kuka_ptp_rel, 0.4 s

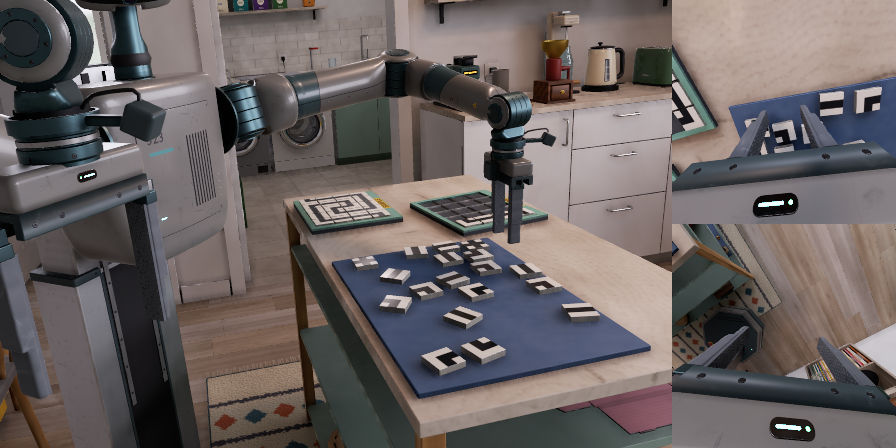R joints -7 114 17 123 -65 85 -143, 397 -450 259, 0 0 -100, 0 -100 0, 128. L joints 103 65 -114 99 -86 78 71, 561 465 65, 0 1 -100, 62 -78 -1, 60. Torso joints 655. Base. Camera 817 -776 509, -45 84 -31, 89 45 -7

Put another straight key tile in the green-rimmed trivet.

R: PTP_REL {A1 0.08, A2 -0.05, A3 -0.04, A4 0.04, A5 -0.01, A6 0.04, A7 0.02}
L: PTP_REL {A1 -2.87, A2 -12.11, A3 2.35, A4 -7.54, A5 1.96, A6 -0.36, A7 0.69}
